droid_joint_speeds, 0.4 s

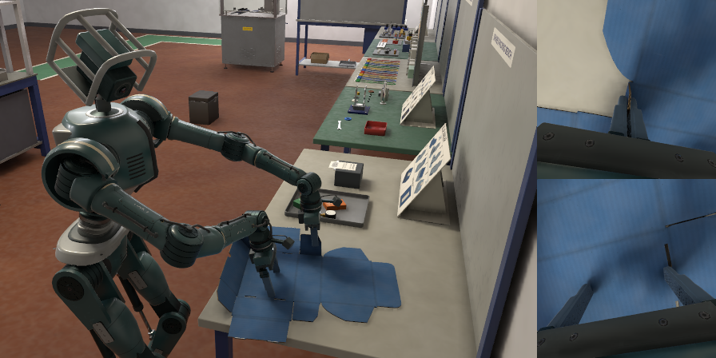R joints 67 19 -93 82 55 -72 71, 514 -50 17, 27 0 -96, -1 -100 0, 109. L joints 72 12 -82 44 71 -73 34, 631 126 54, 15 -2 -99, 1 -100 2, 2. Torso joints 429. Base. Camera 632 -1226 903, -11 90 -42, 99 12 1

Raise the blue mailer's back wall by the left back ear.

[0.00, 0.01, 0.00, 0.01, -0.01, 0.00, 0.01, 0.00, 0.03, 0.38, -0.13, 0.87, -0.12, -0.03, 0.54, 1.00, 0.001, 0.000, 0.000, 0.000]
